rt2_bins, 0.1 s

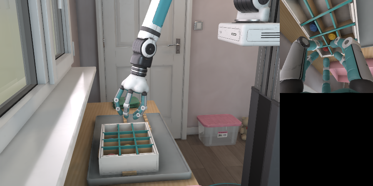R 573 252 916, 23 9 -97, -34 94 1, 42, tips 0 -28 146, 27 -9 146, 17 24 147, -17 23 146, -27 -9 147. Base. Camera 513 1178 1256, 2 -96 -27, -100 -2 -1

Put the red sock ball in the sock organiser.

0 128 128 128 128 127 128 188 128 128 128 128 128 128 128 128 128 128 128 128 128 128 128 128 128 128
